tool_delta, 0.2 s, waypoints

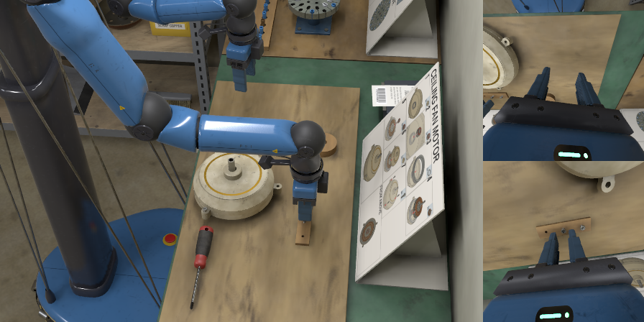R 63 1372 1123, -1 100 1, 13 -1 99, 23. L -64 1278 1458, 0 100 -1, 34 1 94, 51. Base. Camera 1436, -4 73 68, 100 6 0

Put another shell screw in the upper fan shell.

R497500507501499501500 L501500500 B500500500
